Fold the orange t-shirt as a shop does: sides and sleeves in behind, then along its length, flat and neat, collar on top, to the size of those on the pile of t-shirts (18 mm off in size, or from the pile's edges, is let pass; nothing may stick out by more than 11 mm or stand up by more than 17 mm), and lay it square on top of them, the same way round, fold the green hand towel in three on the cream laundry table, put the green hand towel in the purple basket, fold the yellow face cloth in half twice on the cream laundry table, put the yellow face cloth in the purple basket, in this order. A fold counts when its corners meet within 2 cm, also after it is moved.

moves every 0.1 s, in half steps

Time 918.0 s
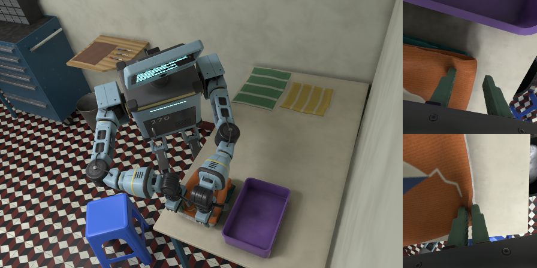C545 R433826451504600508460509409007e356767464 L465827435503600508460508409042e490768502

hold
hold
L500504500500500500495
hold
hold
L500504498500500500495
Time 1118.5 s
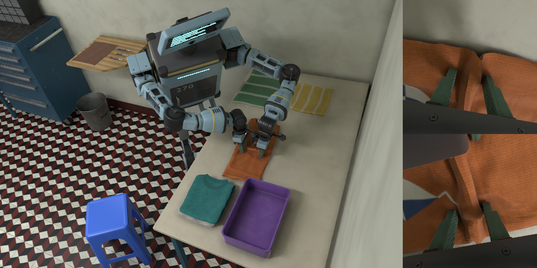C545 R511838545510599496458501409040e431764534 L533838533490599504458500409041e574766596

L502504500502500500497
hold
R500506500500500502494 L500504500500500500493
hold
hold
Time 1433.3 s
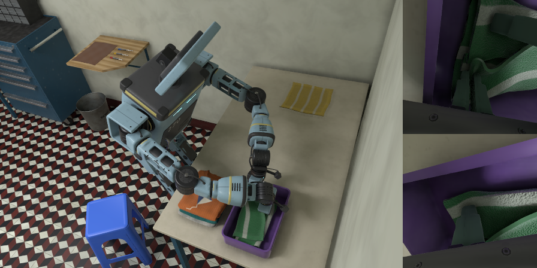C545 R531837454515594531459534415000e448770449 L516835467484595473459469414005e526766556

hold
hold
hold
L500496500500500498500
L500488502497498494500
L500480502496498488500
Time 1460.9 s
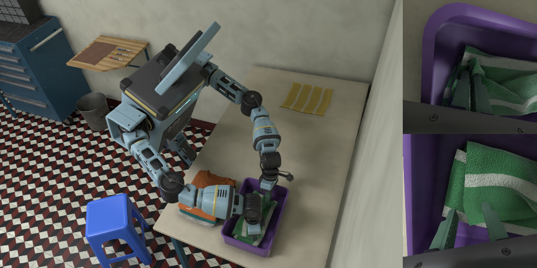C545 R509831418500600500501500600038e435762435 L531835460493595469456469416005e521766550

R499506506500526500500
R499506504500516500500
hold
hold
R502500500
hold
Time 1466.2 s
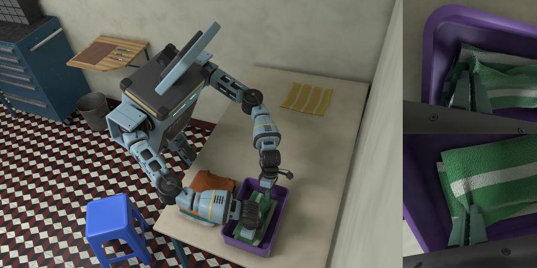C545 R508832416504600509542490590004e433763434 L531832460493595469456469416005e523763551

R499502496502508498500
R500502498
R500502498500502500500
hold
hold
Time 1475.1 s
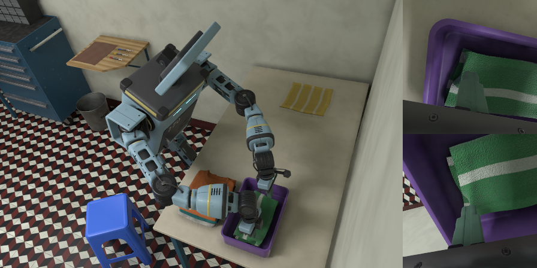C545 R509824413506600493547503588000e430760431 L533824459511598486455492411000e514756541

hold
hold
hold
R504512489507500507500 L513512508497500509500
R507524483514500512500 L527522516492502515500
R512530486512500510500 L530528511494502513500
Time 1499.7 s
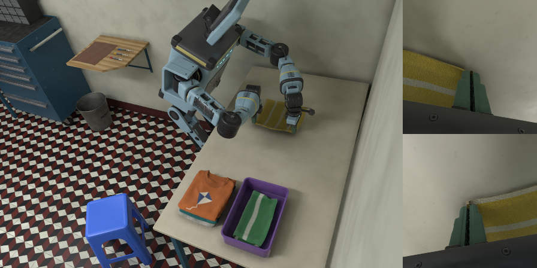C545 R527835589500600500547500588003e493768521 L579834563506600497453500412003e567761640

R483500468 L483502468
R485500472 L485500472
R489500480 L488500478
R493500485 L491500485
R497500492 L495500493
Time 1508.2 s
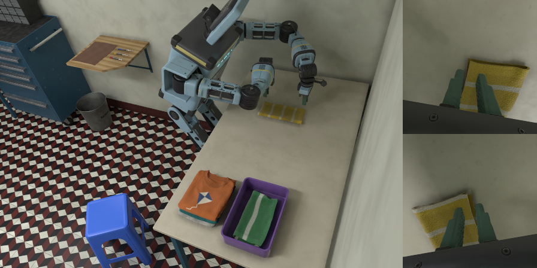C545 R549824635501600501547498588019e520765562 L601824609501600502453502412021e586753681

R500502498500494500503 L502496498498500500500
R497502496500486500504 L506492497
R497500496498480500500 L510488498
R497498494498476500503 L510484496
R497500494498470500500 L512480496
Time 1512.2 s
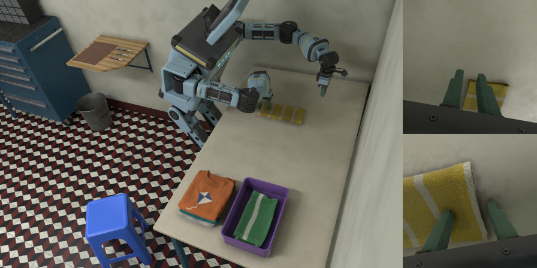C545 R545839622509600496410510543053e518762553 L622807603500600501453501412021e584747669

R500502500500500500494
R502502498
R504502497500500500495
R504502497500500498500
R504502497500500498495
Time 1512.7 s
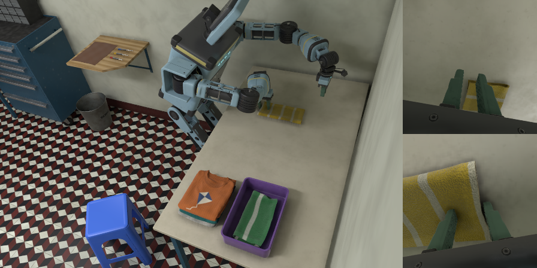C545 R546838622510599496410511543037e518762553 L622807603500600501453501412021e584747669

R506502497498500498500
R505502495498500498495
R505502495497500496500
R506502497497500496495
R506502497497500496500
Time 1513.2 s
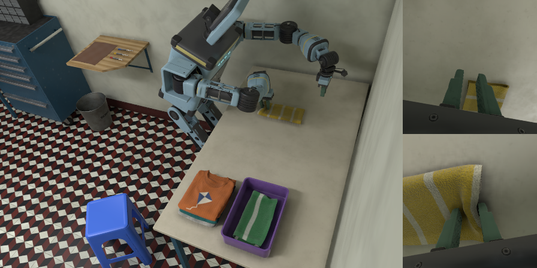C545 R547838621513599494411515543027e518762553 L622807603500600501453501412021e584747669

R506502497
R504502497500500498500
R502502498
hold
hold
R504502497498500498495
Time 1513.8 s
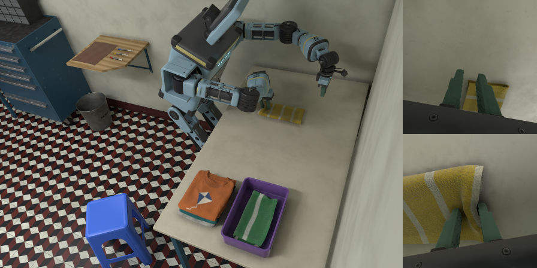C545 R548838621515599493411516543027e518762553 L622807603500600501453501412021e584747669

R505502495497500494490
R505502495497500492500
R503502495497500492494
R505502495495500495500
R505502495495502495493
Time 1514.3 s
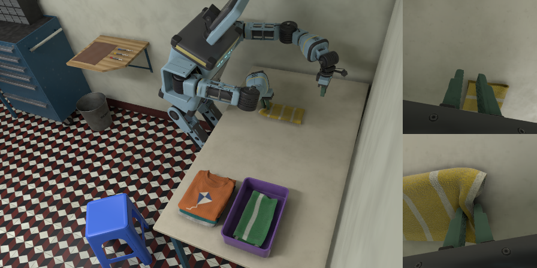C545 R549838620521597490412523542010e519761554 L622807603500600501453501412021e584747669

R506502497497502496493
R504504497500500500500
hold
hold
hold
R502500498
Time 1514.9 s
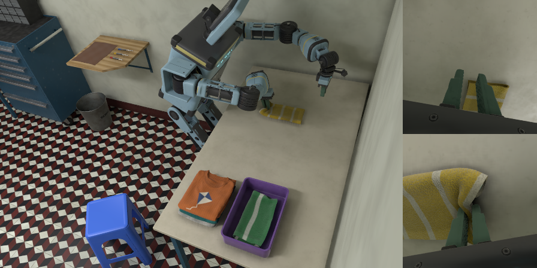C545 R550838620522597490413524542009e519760554 L622807603500600501453501412021e584747669

R501492496
R503486495
R506480497
R506474497
R507472495
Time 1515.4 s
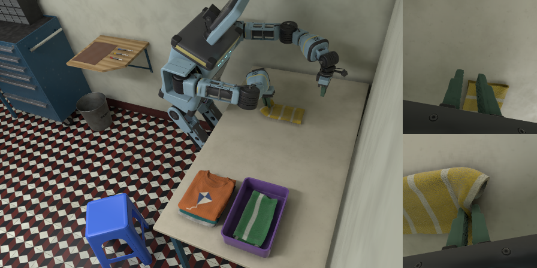C545 R551833619521597490413524542008e519758553 L622807603500600501453501412021e584747669

R511472494500500502500
R515474493
R517474493502500502500
R517476491503500504500
R519478491
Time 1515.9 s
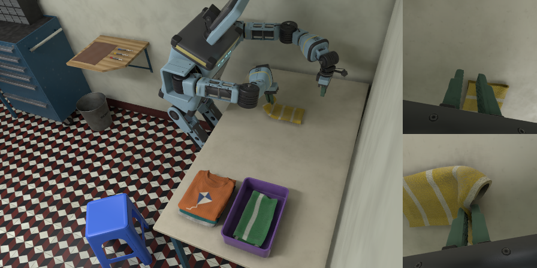C545 R555826617519598491412521543008e518754551 L622807603500600501453501412021e584747669

R521480491500500502500
R521480491503500504500
R520480489503500504500
R521480491503500504500
R523482490501500504500
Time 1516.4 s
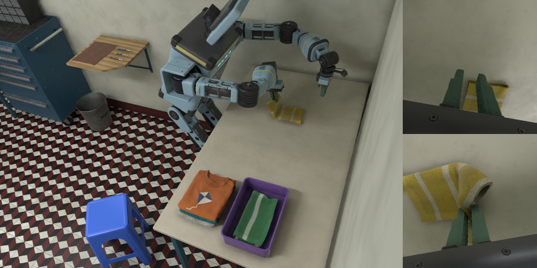C545 R561820614516598493411518543008e518751550 L622807603500600501453501412021e584747669

R522486488501500506500 L500500500498500500500
R524488488503500506500
R524492488503500504500
R524498488503500504500
R525504490503500506500
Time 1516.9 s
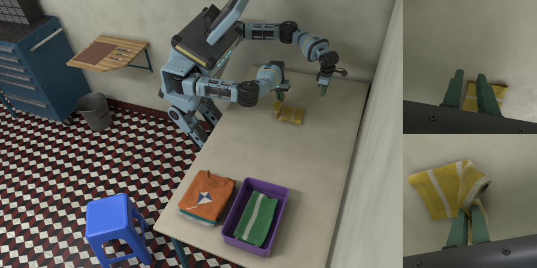C545 R568818611512599494411513543008e518751550 L622807603500600500453500412021e584747670

R526506488503500506500
R526508488503500504500
R524510488503500504500
R524512488
R524512488501500504500
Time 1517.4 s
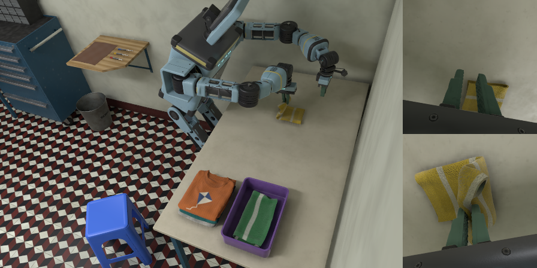C545 R574821608508600496410509544008e519753552 L622807603500600500453500412021e584747670

R522514488503500504500
R521516491503500504500
R519518491
R517516491500500502500
R513514494
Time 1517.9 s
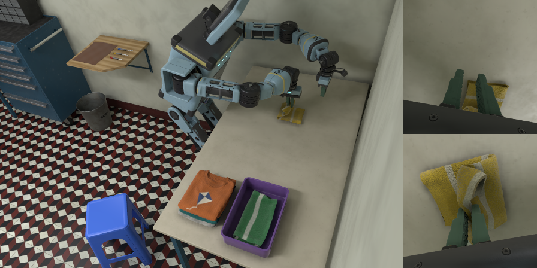C545 R580825605505600497410505544008e520756555 L622807603500600500453500412021e584747670

R510510496
R504506497
hold
hold
hold
R506506497
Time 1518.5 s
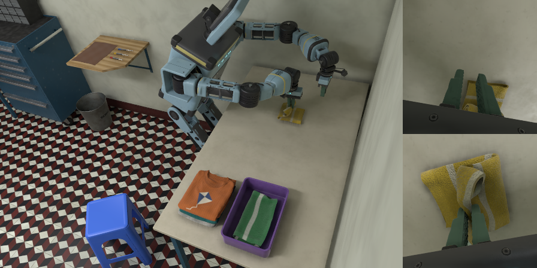C545 R581826605505600497410506544008e520757556 L622807603500600500453500412021e584747670

R511512494
R511516494
R511516494
R509518494
R509518494
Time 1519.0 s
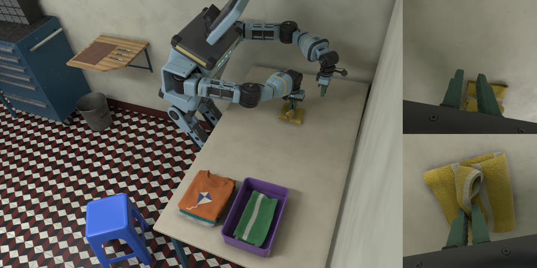C545 R583830603505600497410506544008e520759558 L622807603500600500453500412021e584747670

R510518496
R508516497
R504510497
hold
hold
hold
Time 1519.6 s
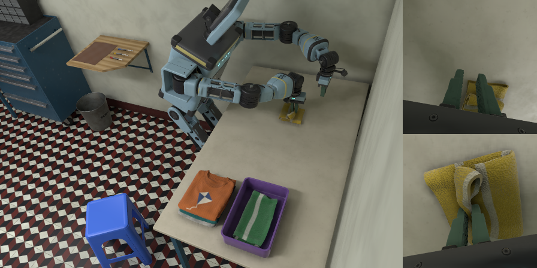C545 R585834602505600497410506544008e520761560 L622807603500600500453500412021e584747670

R502496500
R504494497
R508494497
R510498496
R508502497
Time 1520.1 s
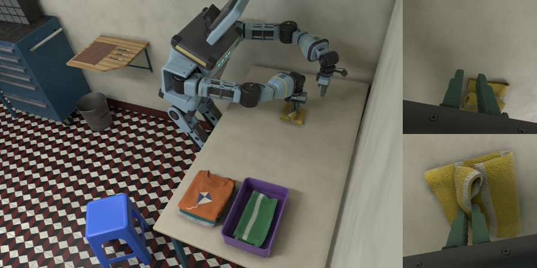C545 R587833602505600497410506544008e521761561 L622807603500600500453500412021e584747670

R506506497500500502500
hold
hold
hold
R500500498500500500506
hold
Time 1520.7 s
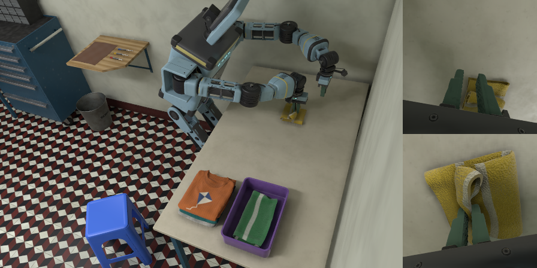C545 R587833601504600497410505544010e521761562 L622807603500600500453500412021e584747670

hold
hold
R502500500500500500510
R504500499
R506500497500500498510
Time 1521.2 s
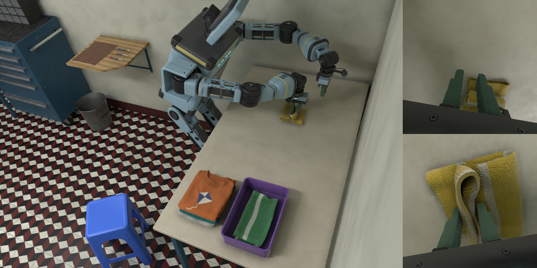C545 R588833601504600497410505544024e521761562 L622807603500600500453500412021e584747670

R509500494
R513500492499500496504
R515502491497500494500
R519502491
R521500491499500496500
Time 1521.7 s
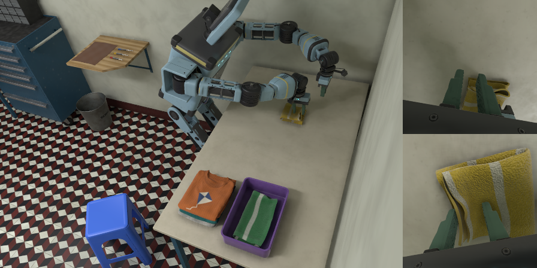C545 R591833599507600496410509543038e521761564 L622807603500600500453500412021e584747670

R519500491499500496500
R518502489497500496500
R520502489497500494500
R520500489497500494500
R519498491497500496500
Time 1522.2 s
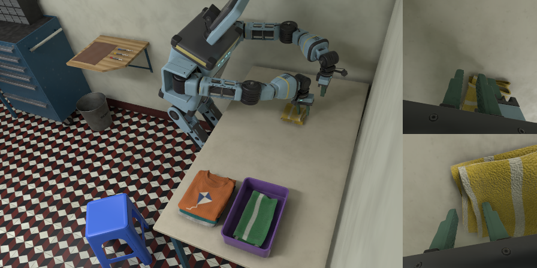C545 R597834596512599494411513543038e522762567 L622807603500600500453500412021e584747670

R515496493497500496500
R509488494499500494503
R502474500499500494500
R490456504497500496504
R478442512497500496500
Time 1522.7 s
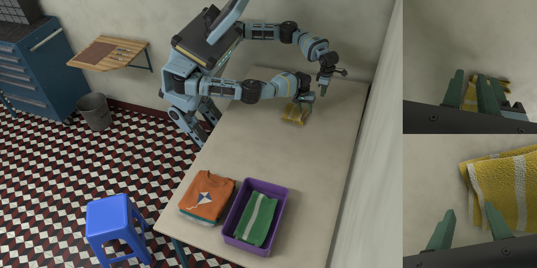C545 R598828596516598492411517543045e522758564 L622807603500600500453500412021e584747670

R478448512
R487474506
hold
hold
hold
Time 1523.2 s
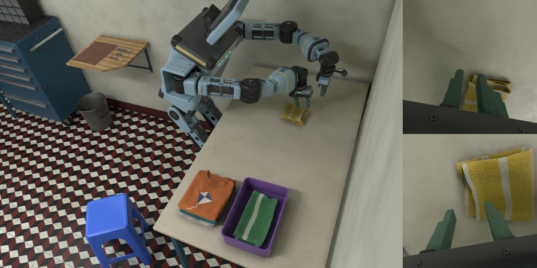C545 R595821597517598492412519543045e521754560 L622807603500600500453500412021e584747670

hold
hold
R502500502
hold
hold
hold
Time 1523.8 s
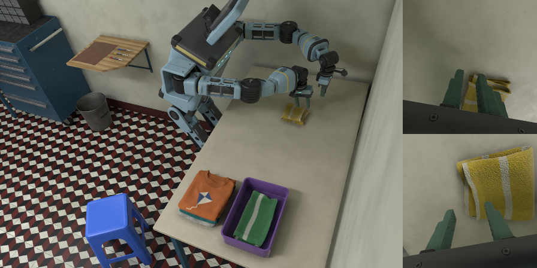C545 R595821597517598492412518543045e522754560 L622807603500600500453500412021e584747670

R491502506500500498500
R482502511497500496504 L500500500500500500497
R472500515497500496500 L500502500
R466500518497500496507 L498504500
R463504520497500494500 L498506498
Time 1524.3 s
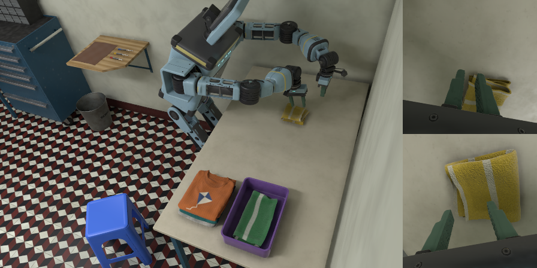C545 R589821601520597490412522542052e520753556 L622807603500600500453500412018e584747670

R461506523497500494503 L498506498500500500496
R463506522497500494500e496490488 L497508496
R468506517497500494503e499490492 L497510496
R476508512497500494500 L497512496e499498496
R480510511497500494500 L495516497500500500495
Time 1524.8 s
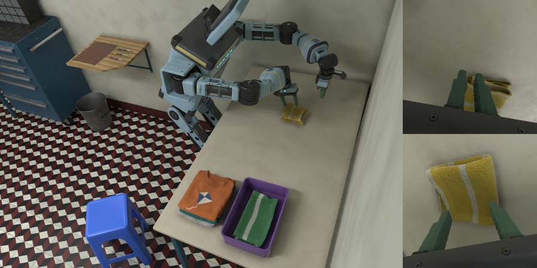C545 R580823606526596488414529542058e519751553 L621810602500600500453500412008e584748669

R484512511497500494500 L491518493
R485518509497500494500 L487530492
R489520506497500494500 L484536490
R491522506497500494500 L480542489500500500493
R493522505497500494500 L480544487
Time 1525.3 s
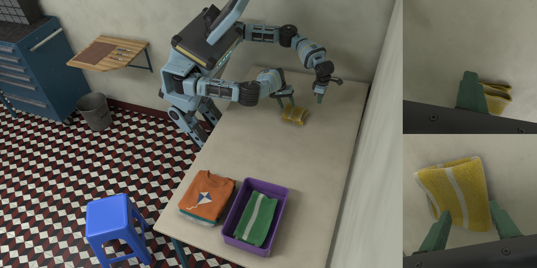C545 R576828608531594485416535541058e519753553 L617819600500600500453500412000e584751668

R496522503497500494500 L480544489
R498518500 L484540490
R500518498 L485542494
R502518498 L487542496
R502516500 L489542496
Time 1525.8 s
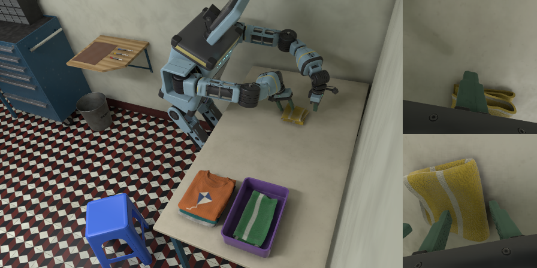C545 R576834608533593484416537541058e519756554 L613831598500600500453500412000e582757666

R504512499500500498500 L491538497
R506508497 L492532499
R507506495 L494526501
R507504495 L496518501
R506502497 L498510502
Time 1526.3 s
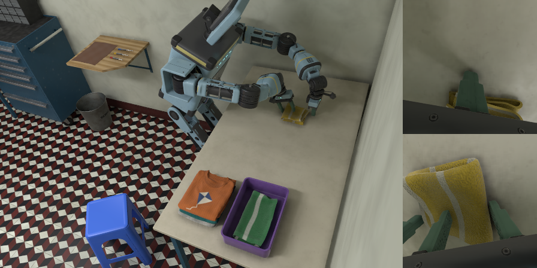C545 R578835607534593484417537540058e519757554 L611838598500600500453500412000e582762665

hold
L500500500
hold
hold
hold
L494500503
